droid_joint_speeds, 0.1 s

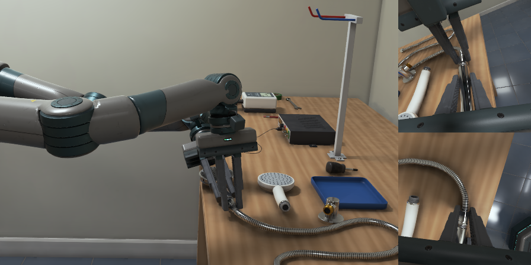R joints 93 38 -84 65 -103 96 116, 773 -404 32, 11 -16 -98, -99 1 -11, 21. L joints 71 -19 -39 34 -105 58 -71, 773 -332 25, 14 -85 -50, -96 1 -28, 25. Torso joints 559. Camera 495 -1457 529, 17 94 -29, 98 -17 4

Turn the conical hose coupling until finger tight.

[0.03, -0.26, -0.06, -0.54, 0.05, 0.21, -0.26, 1.00, 0.00, 0.00, 0.00, 0.01, -0.01, 0.00, 0.01, 1.00, 0.000]
